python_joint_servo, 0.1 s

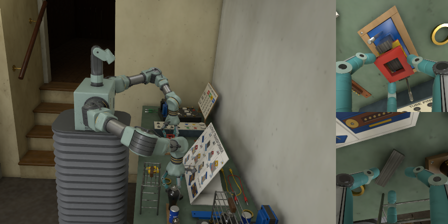R joints 95 53 -117 110 -118 79 -11, 450 -293 902, 0 0 -100, -70 -72 0, 54, tips 0 -35 146, 31 17 146, -31 17 146. L joints 101 41 -118 110 -112 79 -136, 467 210 942, 1 -1 -100, -100 0 -1, 65, tips 0 39 146, 36 -21 146, -36 -21 146. Torso joints 418. Base. Camera 288 -1503 1779, 8 93 -36, 100 -5 8
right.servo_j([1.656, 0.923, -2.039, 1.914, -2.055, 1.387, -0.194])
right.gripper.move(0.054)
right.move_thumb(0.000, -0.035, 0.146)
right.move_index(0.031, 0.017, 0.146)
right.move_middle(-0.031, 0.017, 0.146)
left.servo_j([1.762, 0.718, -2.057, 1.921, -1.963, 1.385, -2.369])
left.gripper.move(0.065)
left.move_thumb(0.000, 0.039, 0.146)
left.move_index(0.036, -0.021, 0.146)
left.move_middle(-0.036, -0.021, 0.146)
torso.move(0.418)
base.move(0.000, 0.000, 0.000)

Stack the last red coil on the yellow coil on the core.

right.move_index(0.031, 0.017, 0.147)
right.move_middle(-0.031, 0.017, 0.147)
left.servo_j([1.722, 0.713, -2.064, 1.909, -1.988, 1.356, -2.351])
left.gripper.move(0.051)
left.move_thumb(0.000, 0.028, 0.143)
left.move_index(0.017, -0.014, 0.141)
left.move_middle(-0.017, -0.014, 0.141)
